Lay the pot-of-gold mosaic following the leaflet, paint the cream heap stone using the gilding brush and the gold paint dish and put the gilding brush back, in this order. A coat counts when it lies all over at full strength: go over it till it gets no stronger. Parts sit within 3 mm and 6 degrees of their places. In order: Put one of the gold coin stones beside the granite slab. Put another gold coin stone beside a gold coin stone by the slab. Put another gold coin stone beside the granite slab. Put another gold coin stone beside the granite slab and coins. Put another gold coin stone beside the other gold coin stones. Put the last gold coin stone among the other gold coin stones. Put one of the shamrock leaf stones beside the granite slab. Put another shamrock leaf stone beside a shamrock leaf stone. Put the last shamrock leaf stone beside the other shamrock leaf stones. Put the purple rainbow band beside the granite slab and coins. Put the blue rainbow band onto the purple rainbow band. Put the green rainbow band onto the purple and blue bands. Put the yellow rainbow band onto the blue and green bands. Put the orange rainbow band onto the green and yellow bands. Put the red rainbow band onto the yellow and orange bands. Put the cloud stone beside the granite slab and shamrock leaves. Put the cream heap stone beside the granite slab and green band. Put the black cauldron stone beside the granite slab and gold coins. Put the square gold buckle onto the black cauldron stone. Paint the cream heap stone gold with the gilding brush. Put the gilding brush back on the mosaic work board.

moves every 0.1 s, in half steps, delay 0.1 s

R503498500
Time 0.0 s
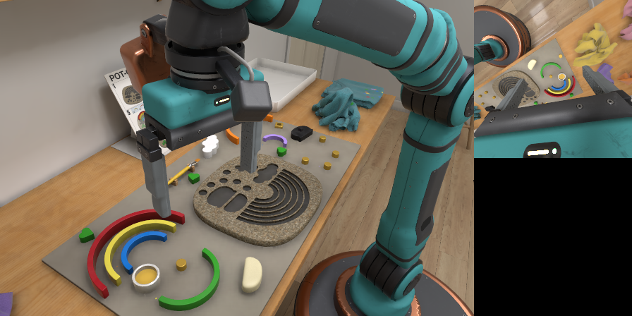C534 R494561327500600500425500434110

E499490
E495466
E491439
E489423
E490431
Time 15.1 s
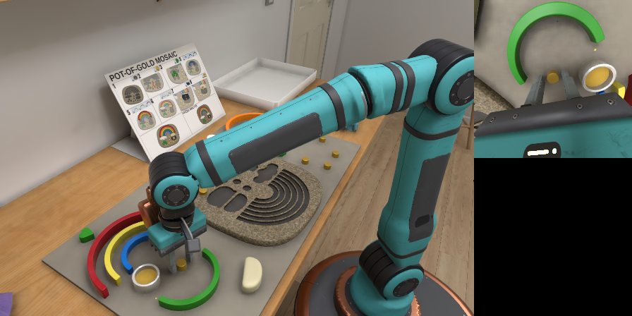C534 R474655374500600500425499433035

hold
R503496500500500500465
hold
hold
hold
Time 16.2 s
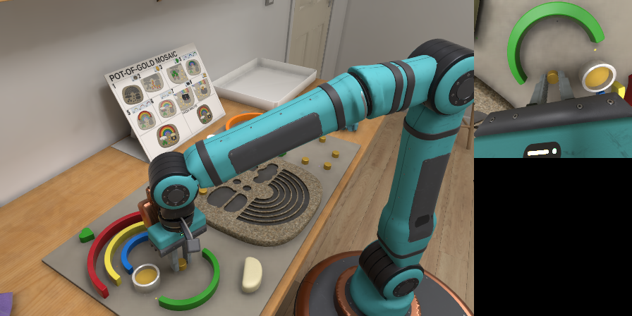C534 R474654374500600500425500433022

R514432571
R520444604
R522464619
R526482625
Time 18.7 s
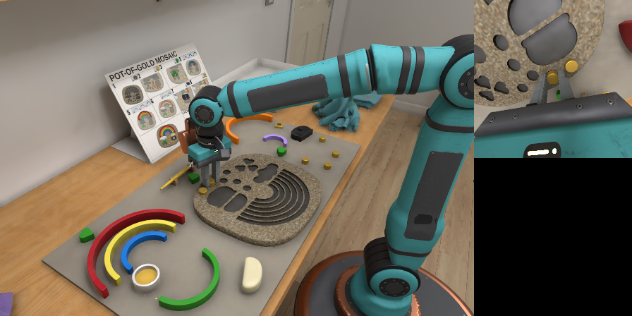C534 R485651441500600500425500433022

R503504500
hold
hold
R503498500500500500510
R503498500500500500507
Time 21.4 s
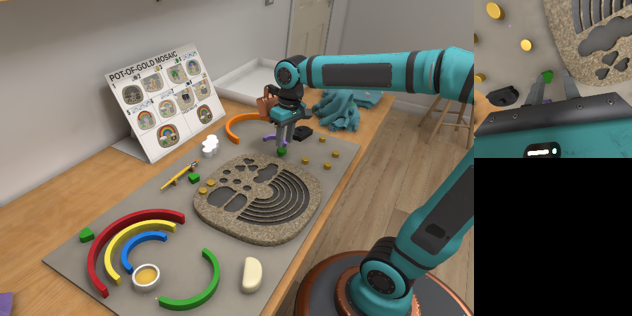C534 R543643485499600499425498433035

R608500580
R607500579
R607502579
R607506579
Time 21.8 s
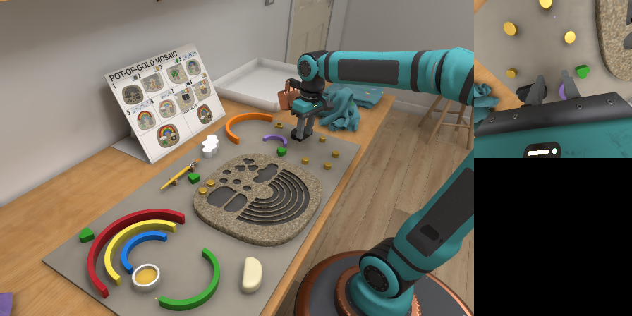C534 R561643498499600499425498433035

R601512576
R583522563
R559526545
R533522524
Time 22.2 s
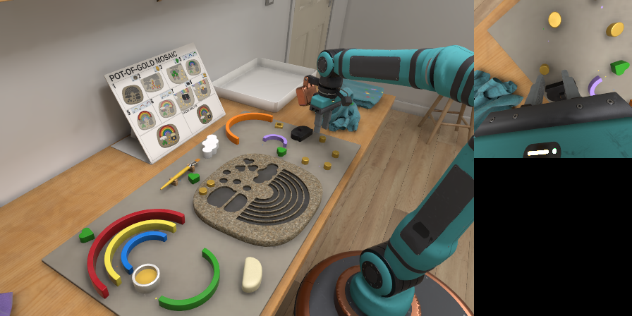C534 R577645511499600499425498433035

hold
R504502501
hold
hold
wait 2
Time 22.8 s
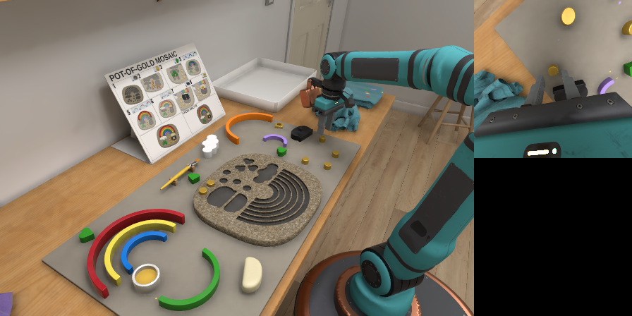C534 R580648513499600500425499433035

R499500499
hold
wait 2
R500512497
R501528496
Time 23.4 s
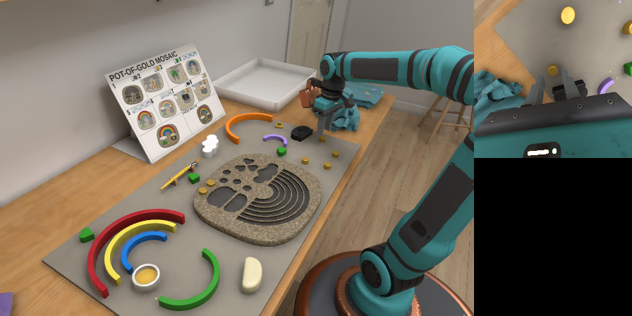C534 R579648513500600500425499433035

R501540496
R501538499
R501526499
hold
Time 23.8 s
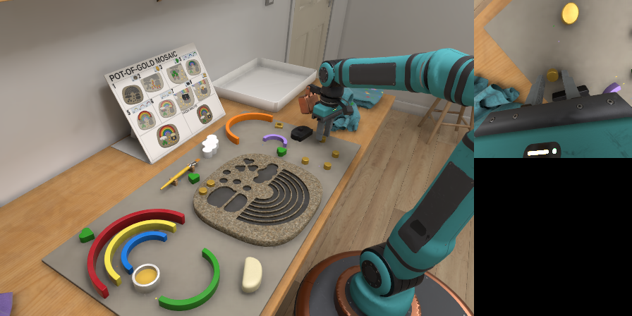C534 R579654513500600500425499433035

hold
hold
R501498499500500500466
hold
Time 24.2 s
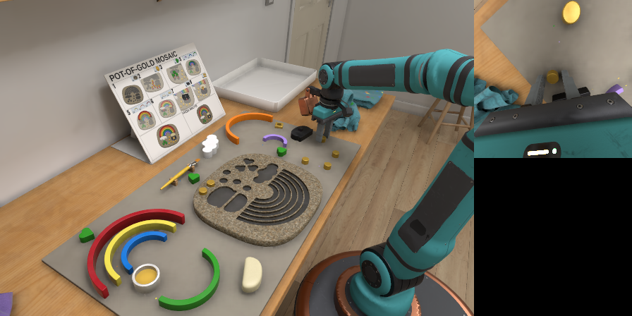C534 R579655513499600500425499433035

hold
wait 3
R500474500
R494452495
R463438472
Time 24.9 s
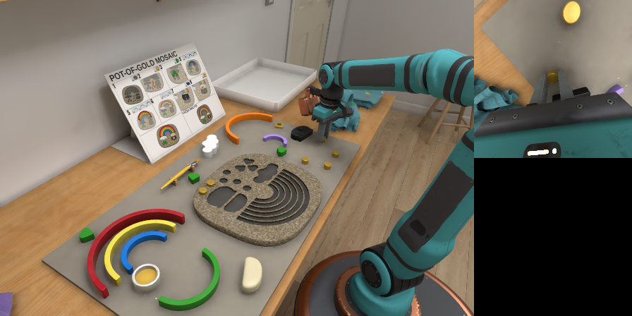C534 R579655513500600499425499433021

R426444448
R396462427
R383476420
R382488416
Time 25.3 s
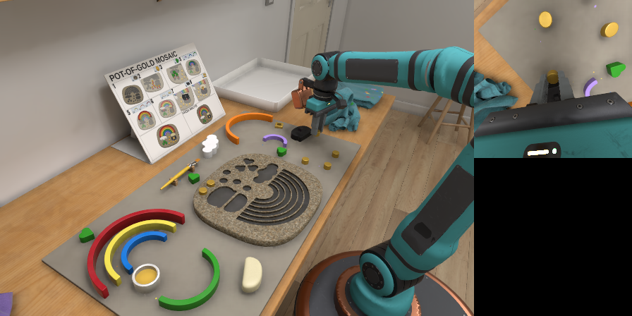C534 R569645506500600500425500433021

R381494418
R382498419
R384500420
R386500420
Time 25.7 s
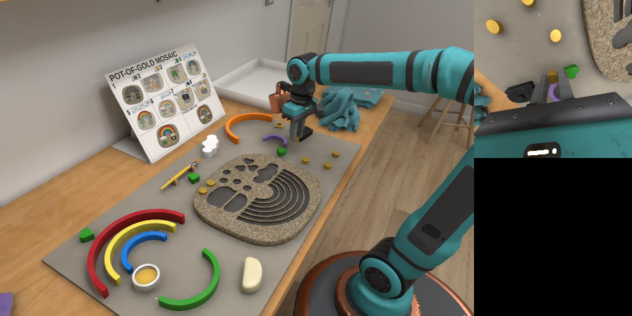C534 R549644492501600500425501433021

R386498420
R386498420
R385500422
R385500422
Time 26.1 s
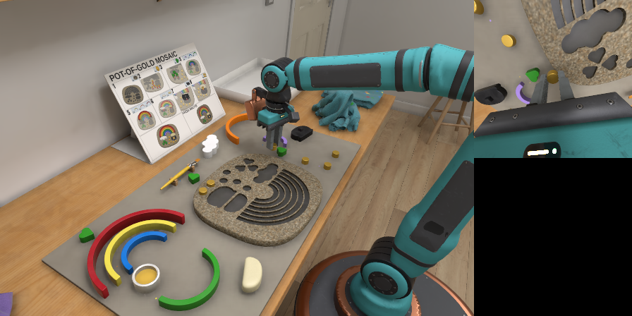C534 R529644479500600500425501433021

R385500422
R386502420
R391508424
R410516436
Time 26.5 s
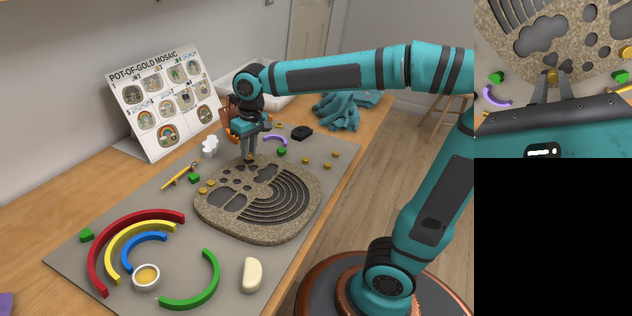C534 R510644466500600500425500433021

R432520453
R463516472
hold
hold
